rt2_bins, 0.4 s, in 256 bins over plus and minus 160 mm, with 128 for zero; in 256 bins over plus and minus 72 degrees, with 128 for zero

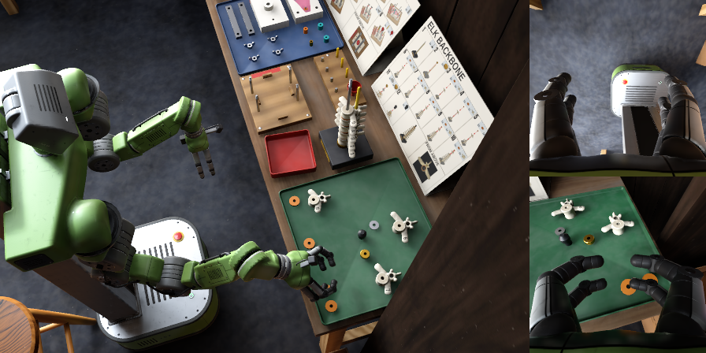R 591 -387 888, 77 -19 -60, -24 -97 0, 33, tips 18 -25 131, 18 24 130, -18 24 130, -18 -24 130. L 342 184 715, 0 0 -100, 0 -100 0, 126, tips 18 74 147, 18 -74 147, -18 -74 147, -18 74 147. Base. Camera 401 -746 2196, 7 47 -88, 96 -28 -7

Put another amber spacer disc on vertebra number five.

0 123 115 122 128 128 127 188 128 128 128 128 128 128 128 128 128 128 128 128 128 128 128 128 128 128 0 128 128 128 128 128 128 128 128 128 128 128 128 128 128 128
